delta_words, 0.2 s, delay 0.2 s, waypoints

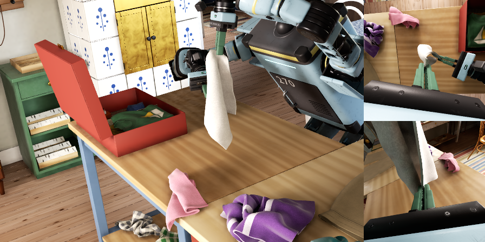R 30 615 1679, 15 45 -88, -98 0 -18, 3. L 68 436 1618, -20 96 -17, -26 11 96, 5. Base. Camera 791, -4 38 93, 99 11 0

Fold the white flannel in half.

R left 13 up 13 away 22 tipaway 7 ccw 3 tipleft 5 close 2 L right 4 down 13 near 7 cw 13 tipleft 1 close 5 B500500500
